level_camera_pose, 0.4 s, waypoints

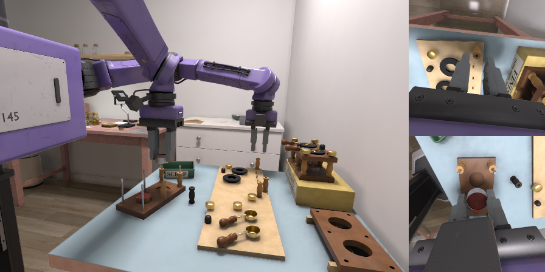R -101 158 534, 0 100 0, 95 0 -30, 32. L 184 178 711, -1 100 0, 95 1 -30, 25. Base. Camera 263, 0 20 98, 100 -2 0
R475540383500600500595500470032 L546545428499600500595501470025 B500500500

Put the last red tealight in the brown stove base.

R475547384500600500595500470031 L546549428500600500595500470025
